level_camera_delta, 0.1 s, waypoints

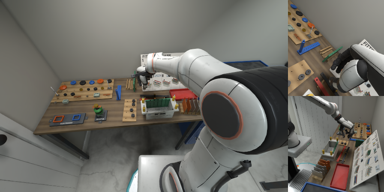R -5 544 582, 2 100 2, -36 -1 93, 23, tips 22 44 176, 34 88 178, 9 89 178, -14 57 94, -30 55 84. Base. Camera 710, 0 75 66, 100 0 0

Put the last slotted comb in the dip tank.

R455488561499467502501t500500500i500500500r500500500l500500500 B500500500
